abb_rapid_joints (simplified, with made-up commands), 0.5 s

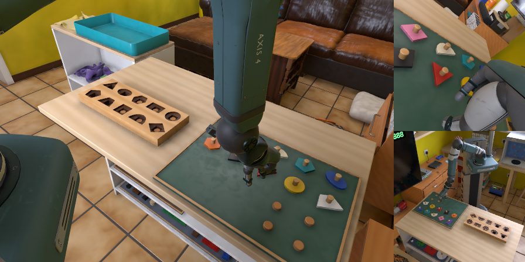R joints 71 54 119 -29 0, 232 -461 68, 0 0 -100, 32 -95 0, 18, tips 15 23 124, 15 70 125, 6 43 74. Torso joints 729. Base. Camera -133 -208 559, 74 -18 -64, -20 -98 5
MoveAbsJ [71.3,53.6,118.8,-29.2,0.2], v10, fine, tool0;
g_MoveTo 18.3;
Set_thumb [14.7,23.2,124.5];
Set_index [15.0,69.6,125.1];
Set_middle [6.3,43.4,73.9];
Set_torso [728.7];
Set_base [0.0,0.0,0.0];

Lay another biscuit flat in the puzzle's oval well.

MoveAbsJ [78.6,57.9,111.9,-26.5,-0.1], v150, fine, tool0;
Set_thumb [14.6,23.2,124.5];
Set_index [14.8,69.6,125.0];
Set_middle [6.3,43.4,74.0];
Set_base [0.2,0.0,0.0];
